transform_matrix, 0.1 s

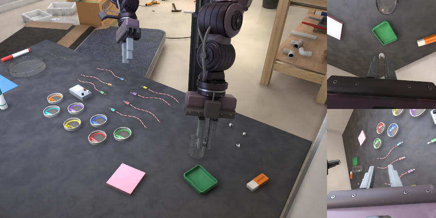R 511 109 157, 52 54 -66, -10 -73 -68, 30. L 636 539 136, 34 21 -92, -67 74 -8, 12. Camera 1056 816 627, -56 -55 -61, -70 72 -1
right matrix: 0.849 -0.103 0.519 0.511 -0.419 -0.730 0.540 0.109 0.323 -0.676 -0.662 0.157; gripper: 0.030
left matrix: -0.658 -0.673 0.338 0.636 -0.645 0.735 0.206 0.539 -0.387 -0.082 -0.918 0.136; gripper: 0.012

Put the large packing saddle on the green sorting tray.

right matrix: 0.848 -0.104 0.519 0.511 -0.420 -0.728 0.541 0.109 0.322 -0.677 -0.661 0.157
left matrix: -0.658 -0.673 0.337 0.636 -0.646 0.735 0.206 0.538 -0.386 -0.083 -0.919 0.136; gripper: 0.008
